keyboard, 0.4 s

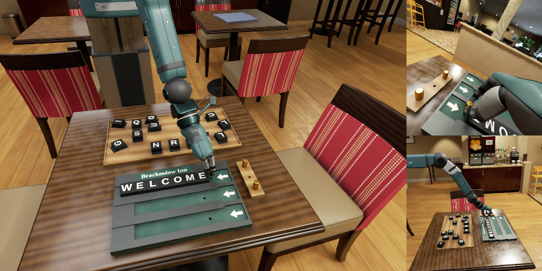R 29 511 496, 28 96 3, 21 -3 -98, 4, tips 15 33 124, 16 58 126, 6 45 63. Camera 1328, 1 62 78, 100 -1 0

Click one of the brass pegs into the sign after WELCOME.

> a2 f5 i1 e1 x4
